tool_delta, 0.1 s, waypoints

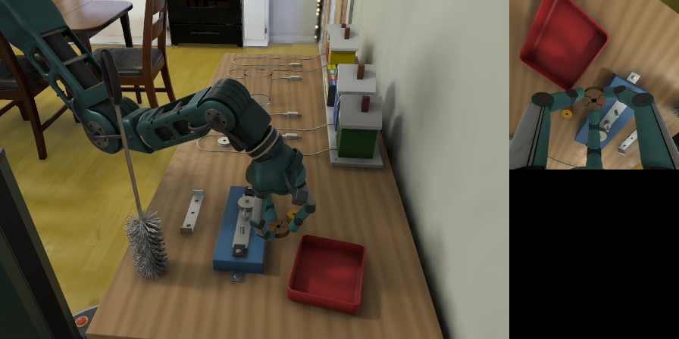R 38 498 551, 7 100 -3, -99 7 15, 34, tips 0 -26 152, 22 13 152, -21 12 152. Base. Camera 584, 0 57 82, 100 1 0

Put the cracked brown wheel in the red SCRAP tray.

R518450503502500500486t500508497i490494495m510494496 B500500500
